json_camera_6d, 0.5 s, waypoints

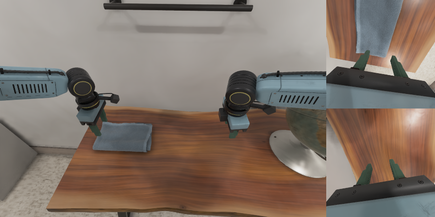R 247 73 534, 22 60 77, -3 79 -61, 50. L -246 69 576, 0 70 71, -6 71 -70, 60. Camera 1350, 0 -71 -71
{"right": {"position": [0.247, 0.073, 0.534], "rotation": [0.974, -0.110, -0.196, -0.032, 0.794, -0.607], "gripper": 0.050}, "left": {"position": [-0.246, 0.069, 0.576], "rotation": [0.998, 0.045, -0.040, -0.060, 0.711, -0.701], "gripper": 0.060}}

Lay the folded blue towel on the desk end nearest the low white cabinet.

{"right": {"position": [0.247, 0.074, 0.535], "rotation": [0.974, -0.111, -0.196, -0.032, 0.794, -0.607], "gripper": 0.050}, "left": {"position": [-0.218, 0.061, 0.492], "rotation": [0.998, 0.045, -0.041, -0.060, 0.707, -0.705], "gripper": 0.060}}
